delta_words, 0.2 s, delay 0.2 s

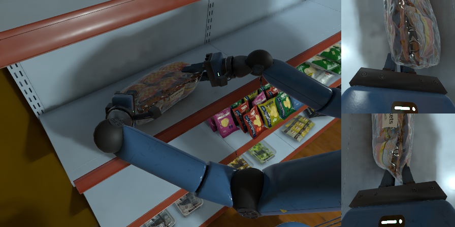R 51 520 656, -89 38 26, -36 -93 11, 23. L -121 519 545, 6 37 93, -3 93 -37, 18. Camera 1047, -1 73 68, 100 1 0

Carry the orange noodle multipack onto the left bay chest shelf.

R right 1 up 5 away 1 tipaway 0 open 40 L left 1 up 2 tipaway 0 open 40
